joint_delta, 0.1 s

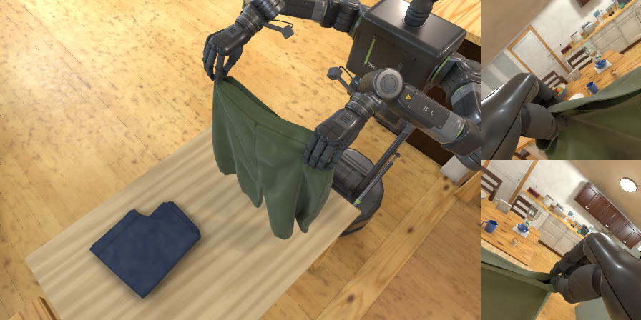R joints 109 40 -72 86 53 -73 46, 632 -209 1322, 50 0 -87, 87 0 50, 0, tips 16 39 123, 22 52 126, 4 47 126, -12 47 122, -27 49 110. L joints 106 29 -73 88 46 -77 57, 632 113 1292, 50 0 -86, -86 0 -50, 0, tips 16 -40 125, 22 -54 126, 3 -49 126, -12 -47 121, -28 -49 109. Torso joints 320. Base. Camera 1039 311 1965, -36 -39 -85, -72 69 -1

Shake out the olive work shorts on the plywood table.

R497490500477496512491500t505539476i495472485m501487492r500500500l500500500 L495494499482494515494500t505456473i497527486m503514491r500499500l500500500 B500500500
